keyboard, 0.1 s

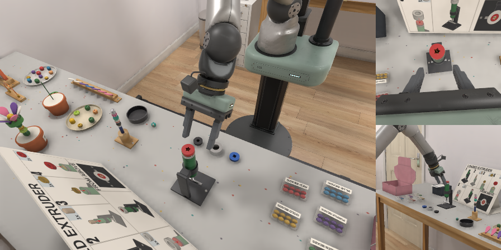R -14 438 349, -28 88 -39, -82 -1 57, 60. Camera 611, -7 74 67, 100 9 0

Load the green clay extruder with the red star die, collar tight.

> d7 f15 w12 i3 q2 l2
